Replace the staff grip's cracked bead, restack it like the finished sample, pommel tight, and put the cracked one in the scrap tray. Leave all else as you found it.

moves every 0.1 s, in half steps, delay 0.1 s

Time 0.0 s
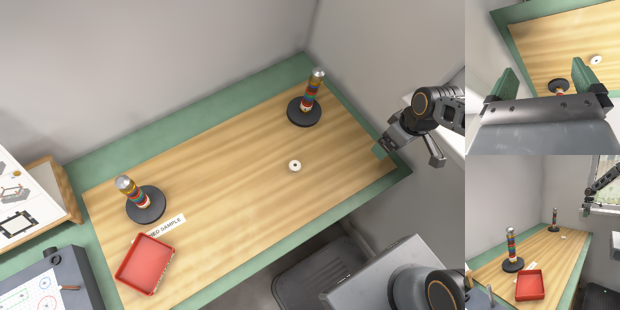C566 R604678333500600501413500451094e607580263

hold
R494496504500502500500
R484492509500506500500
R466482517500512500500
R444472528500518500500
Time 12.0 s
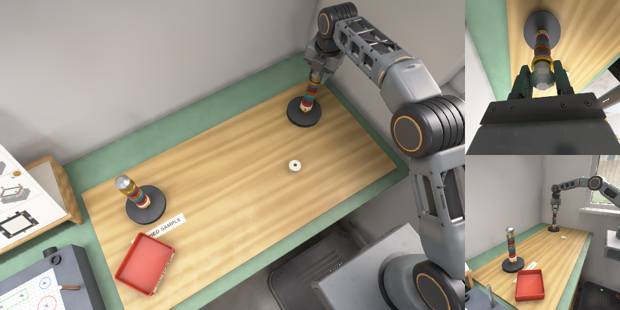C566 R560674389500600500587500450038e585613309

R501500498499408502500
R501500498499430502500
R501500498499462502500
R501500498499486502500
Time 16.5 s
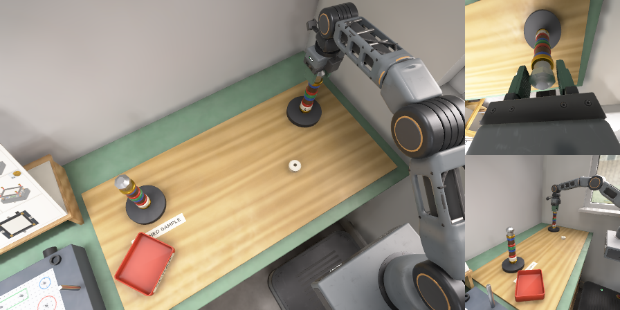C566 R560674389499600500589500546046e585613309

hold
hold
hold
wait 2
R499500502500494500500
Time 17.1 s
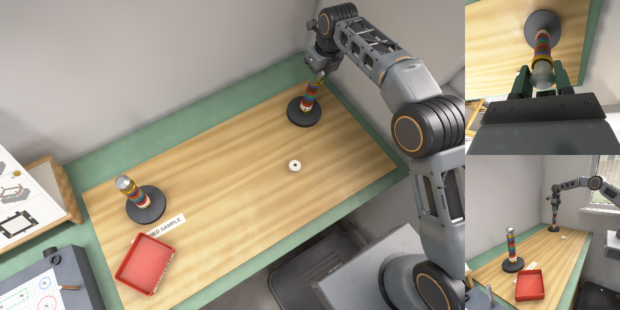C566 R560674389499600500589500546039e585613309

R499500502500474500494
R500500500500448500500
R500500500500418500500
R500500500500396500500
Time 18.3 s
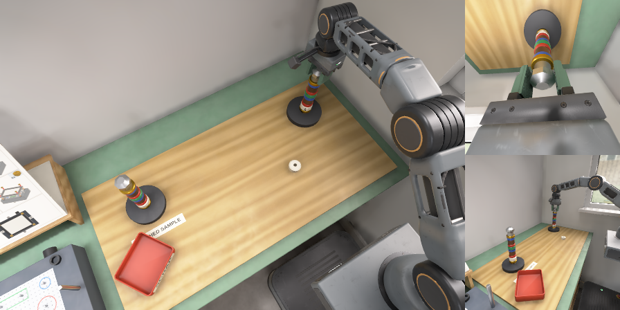C566 R560674389500600501434499575039e585613309

R500500500499386502500
R500500500499388502500
R500500500499386502500
R500500500499386502500
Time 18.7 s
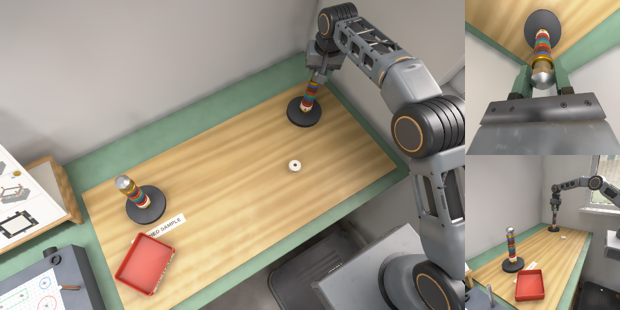C566 R560674389500600501400500501039e585613309

R500500500497386501500
R500500500498386499500
R500500500498386499500
R500500500498386499500
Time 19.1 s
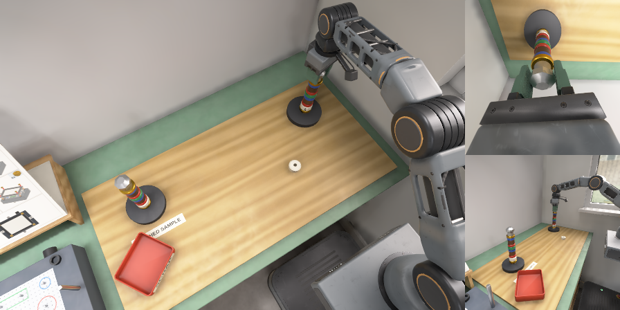C566 R560674389500600501432500426039e585613309

R500500500498386499500
R500500500498384499500
R500500500498386499500
R502500501498386499500
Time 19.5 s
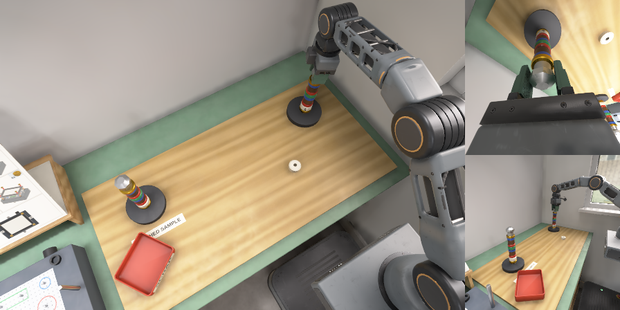C566 R560674389499600501499501400039e585612309

R502500501498384499500
R502500501500386500500
R502500501500386500500
R500500500500390500500
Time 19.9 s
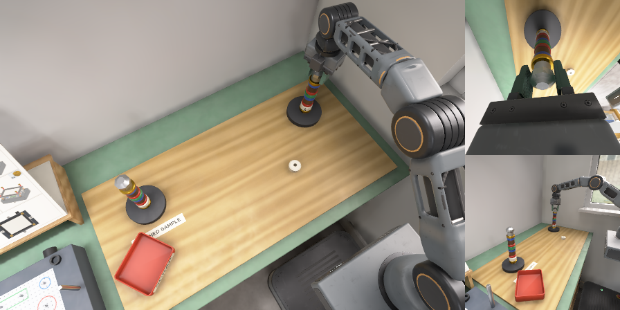C566 R560674389499600501581501441039e585612309

R500500500500406500500
R500500500500428500500
R500500500500460500500
hold
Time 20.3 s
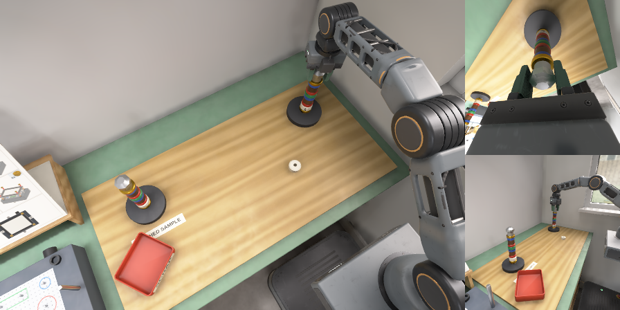C566 R560674389499600500600501505039e585612309

hold
hold
R500500500500500500510
R500500500500500500508
hold
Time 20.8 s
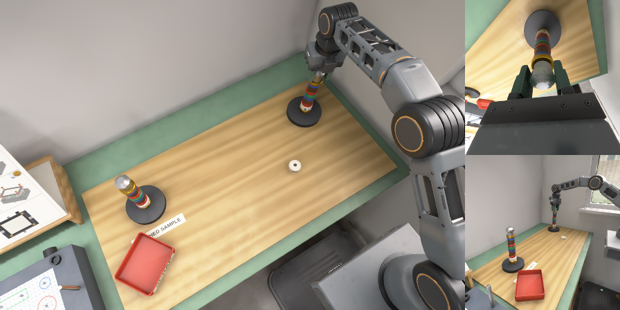C566 R560674389499600500599501511039e585613309

hold
hold
hold
R500500500500514500500
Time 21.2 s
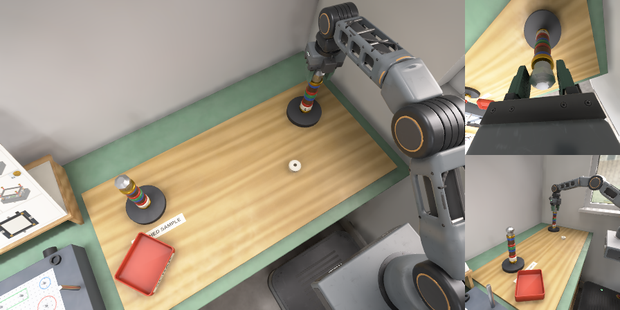C566 R560674389499600500599501511047e585613309

R500500500500540500500
R500500500500568500500
R500500500500592500500
R500500500500608500500
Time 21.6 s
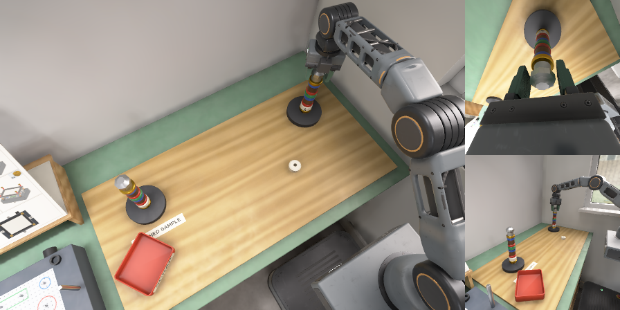C566 R560674389499600501597501475047e585612309

R500500500498614499500
R500498500498614499500
R501500503501614498500
R502500501501614498500
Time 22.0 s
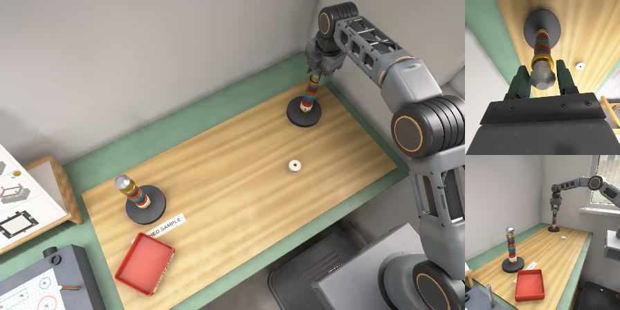C566 R560674389499600500548500412047e585613309

R500500500500614500500
R500500500500614500500
R500500500500614500500
R500500500500616500500
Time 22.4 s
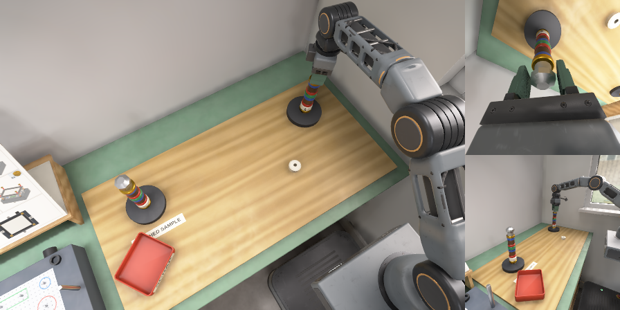C566 R560674389500600501477500403047e585613309

R500500500500614500500
R500500500500614500500
R500500500500612500500
R500500500500614500500
